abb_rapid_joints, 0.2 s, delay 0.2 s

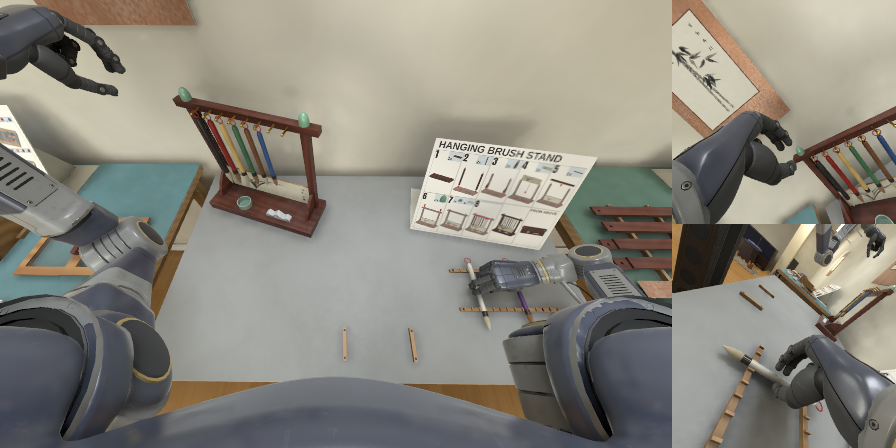R joints 93 62 -103 59 118 -95 -125, 289 -416 28, 0 29 -96, 0 96 29, 18, tips 15 30 124, 24 63 125, 7 63 125, -10 40 66, -22 39 60. L joints 41 66 5 101 48 -104 -13, 510 378 492, 55 -10 -83, -82 14 -56, 22, tips 15 -28 125, 24 -65 125, 6 -65 126, -10 -40 66, -22 -39 60. Torso joints 567. Base. Head 0 57. Camera 102 -1 674, 54 0 -84, 0 -100 0
T_ROB_R: MoveAbsJ [92.9,62.2,-102.9,58.6,117.6,-95.2,-125.1], vmax, fine, tool0;
T_ROB_R: g_MoveTo 18.1;
T_ROB_R: Set_thumb [15.2,30.3,124.4];
T_ROB_R: Set_index [23.9,63.5,125.5];
T_ROB_R: Set_middle [6.6,63.3,125.5];
T_ROB_R: Set_ring [-9.6,40.2,65.6];
T_ROB_R: Set_little [-21.7,39.3,59.5];
T_ROB_L: MoveAbsJ [40.5,65.7,4.5,101.3,48.0,-103.9,-13.2], vmax, fine, tool0;
T_ROB_L: g_MoveTo 22.0;
T_ROB_L: Set_thumb [15.0,-28.2,124.8];
T_ROB_L: Set_index [23.9,-64.9,125.5];
T_ROB_L: Set_middle [6.3,-65.5,125.6];
T_ROB_L: Set_ring [-10.0,-40.0,66.2];
T_ROB_L: Set_little [-21.7,-39.0,59.7];
Set_torso [566.8];
Set_base [0.0,0.0,0.0];
Set_head [0.1,57.3];

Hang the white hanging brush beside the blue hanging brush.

T_ROB_R: MoveAbsJ [92.6,61.7,-103.0,57.9,117.2,-95.0,-125.6], vmax, fine, tool0;
T_ROB_R: g_MoveTo 0.0;
T_ROB_R: Set_thumb [15.3,37.1,124.5];
T_ROB_R: Set_index [23.9,55.1,125.6];
T_ROB_R: Set_middle [6.6,54.9,125.6];
T_ROB_R: Set_ring [-9.6,40.2,65.7];
T_ROB_R: Set_little [-21.6,39.3,59.6];
T_ROB_L: g_MoveTo 22.1;
T_ROB_L: Set_thumb [14.9,-28.3,124.8];
T_ROB_L: Set_index [23.8,-64.6,125.4];
T_ROB_L: Set_ring [-10.1,-40.0,65.7];
T_ROB_L: Set_little [-21.3,-39.4,59.4];
Set_base [0.0,0.1,0.0];
